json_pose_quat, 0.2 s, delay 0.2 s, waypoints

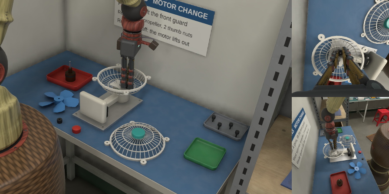R 586 92 896, 0 0 -100, -87 -49 0, 14. Base. Camera -216 -705 1565, 63 56 -54, 70 -71 9
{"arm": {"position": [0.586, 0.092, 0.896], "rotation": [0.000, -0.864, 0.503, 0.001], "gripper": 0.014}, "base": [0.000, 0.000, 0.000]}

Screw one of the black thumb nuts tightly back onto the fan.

{"arm": {"position": [0.585, 0.091, 0.895], "rotation": [0.000, -0.805, 0.593, 0.001], "gripper": 0.000}}
